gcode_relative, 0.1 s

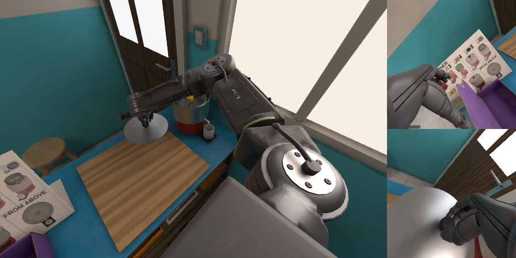R 626 -281 152, 0 0 -100, 85 -53 0, 24, tips 13 21 104, 18 57 106, 3 57 105, -11 51 102, -23 53 92. L 451 347 364, 0 0 -100, -100 0 0, 81, tips 13 10 103, 18 -89 104, 3 -90 105, -11 -90 102, -24 -88 86. Base. Head -47 47. Camera 109 -58 665, 46 -50 -73, -73 -68 0

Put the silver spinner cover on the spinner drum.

T1 G91 G1 X-0.9 Y-1.5 Z22.5 A0.0 B0.0 C0.0 S9.3
